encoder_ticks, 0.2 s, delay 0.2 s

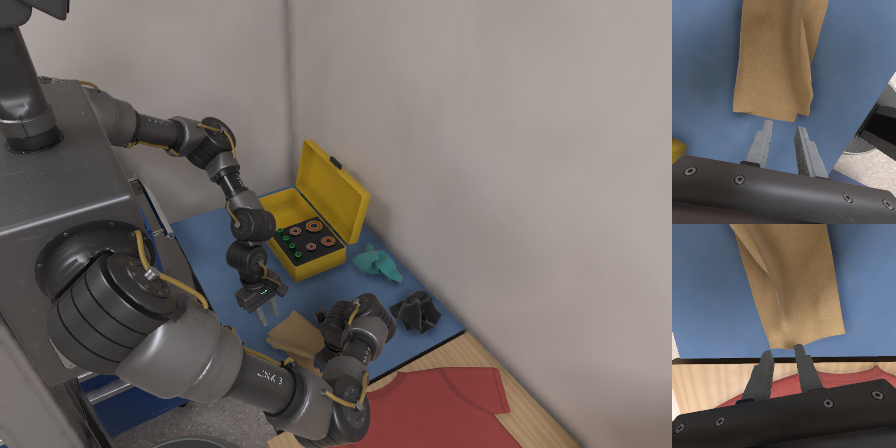R joints 36 17 -56 74 -77 -49 21, 450 -137 55, 1 6 -100, 98 21 3, 27. L joints 58 19 -113 96 -46 -38 79, 387 97 58, 14 -15 -98, -97 -23 -11, 29. Torso joints 931. Base. Camera 88 -672 1072, 41 64 -65, 85 -52 3
2455,2242,1408,2892,1166,1493,2290,27,2710,2266,765,3145,1526,1612,2950,29,931,0,0,2048

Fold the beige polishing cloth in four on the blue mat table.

2453,2360,1393,3036,1249,1646,2305,31,2727,2350,773,3240,1620,1610,2880,32,930,0,0,2048
